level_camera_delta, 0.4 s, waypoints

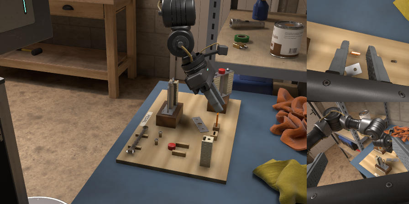R -194 61 792, 77 23 60, 58 15 -80, 110. L 189 462 878, 54 82 -16, -29 1 -96, 30. Base. Camera 558, 0 46 89, 100 -1 0

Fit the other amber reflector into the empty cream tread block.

R500500500 L500516500499500501500 B500500500
